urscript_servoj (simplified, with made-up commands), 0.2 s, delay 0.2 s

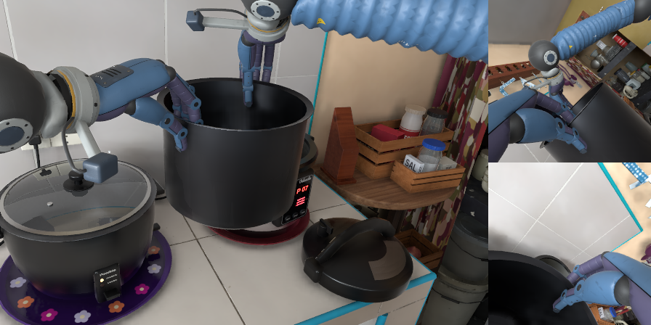R joints 153 17 -104 90 -86 88 -99, 682 59 1347, 18 -5 -98, 96 -23 18, 0, tips 14 34 145, 22 50 143, 5 46 142, -11 43 138. L joints 117 68 -56 126 101 -49 25, 517 184 1347, 43 -52 -74, -47 57 -67, 2, tips 14 -30 144, 23 -46 142, 4 -48 142, -10 -53 138. Torso joints 234. Camera 40 225 1565, 85 -22 -47, -21 -97 8
right: servoj([2.6640, 0.2914, -1.8138, 1.5693, -1.5025, 1.5272, -1.7262])
right: rq_move(255)
right: set_thumb([0.014, 0.034, 0.145])
right: set_index([0.022, 0.050, 0.143])
right: set_middle([0.005, 0.046, 0.142])
right: set_ring([-0.011, 0.043, 0.138])
left: servoj([2.0385, 1.1823, -0.9776, 2.1994, 1.7573, -0.8630, 0.4336])
left: rq_move(250)
left: set_thumb([0.014, -0.030, 0.144])
left: set_index([0.023, -0.046, 0.142])
left: set_middle([0.004, -0.048, 0.142])
left: set_ring([-0.010, -0.053, 0.138])
set_torso([0.234])

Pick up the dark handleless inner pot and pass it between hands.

right: servoj([2.6615, 0.2912, -1.8126, 1.5615, -1.4999, 1.5292, -1.7336])
right: rq_move(252)
right: set_thumb([0.014, 0.033, 0.145])
right: set_index([0.022, 0.051, 0.143])
right: set_middle([0.005, 0.048, 0.142])
right: set_ring([-0.011, 0.044, 0.138])
left: servoj([2.0339, 1.1882, -0.9755, 2.2049, 1.7488, -0.8463, 0.4359])
left: rq_move(255)
left: set_thumb([0.019, -0.075, 0.135])
left: set_index([0.017, -0.023, 0.129])
left: set_middle([0.005, -0.035, 0.135])
left: set_ring([-0.010, -0.047, 0.135])
